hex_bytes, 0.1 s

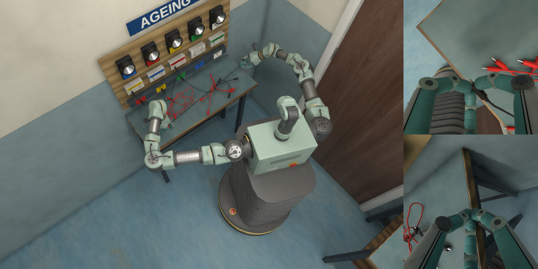R 223 1476 1272, -69 71 17, 69 71 -17, 0, tips 0 -5 149, 5 3 148, -5 3 148. L -262 1421 750, 0 100 0, -52 0 86, 5, tips 0 15 131, 5 -4 131, -8 -5 132. Base. Camera 2298, -3 89 45, 100 3 0

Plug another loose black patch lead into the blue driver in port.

800800800800800800ADB800800800800800800800800800800800800800800800FFF800800800800800800800800800800800800
